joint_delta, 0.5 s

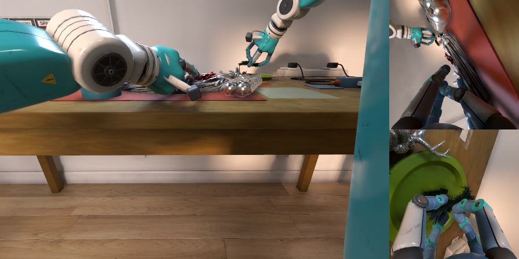R joints 27 117 -42 81 -65 26 -127, 493 -743 72, 66 -29 -69, 18 -84 52, 15, tips 0 -23 123, 5 0 115, 0 5 114, -22 0 122. L joints 80 -6 -62 73 -152 24 -126, 437 -335 38, 27 -94 -20, -42 7 -90, 0, tips 0 -21 111, 18 0 131, 0 -25 131, -17 0 130. Torso joints 203. Camera 145 -65 74, 65 -66 -38, -71 -70 0

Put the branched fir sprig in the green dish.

R502485491484515495475485t499521490i490500493m500490494r533506477 L493497494484507493502500t500498498i500500500m500503499r480500502
